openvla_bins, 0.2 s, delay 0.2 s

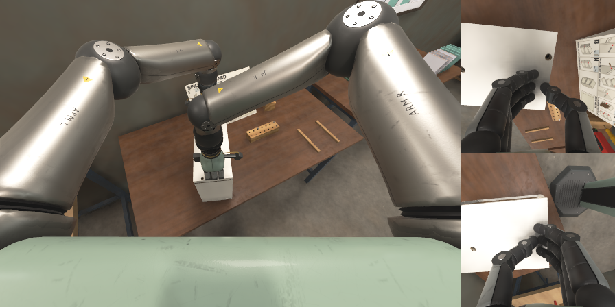R -59 72 630, 0 54 84, 10 84 -53, 0, tips 0 -8 144, 23 2 146, 0 6 147, -23 2 146. L -86 -148 769, -1 54 84, -11 -84 53, 7, tips 0 13 145, 23 -8 147, 0 -12 146, -23 -11 146. Base. Head 0 57. Camera 855, 0 -54 -84

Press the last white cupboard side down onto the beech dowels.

128 130 131 128 128 128 0 128 128 128 128 128 128 128 128 128 128 128 128 128 130 130 128 128 128 0 128 127 128 128 128 128 128 130 128 128 130 128 128 128 128 128 128
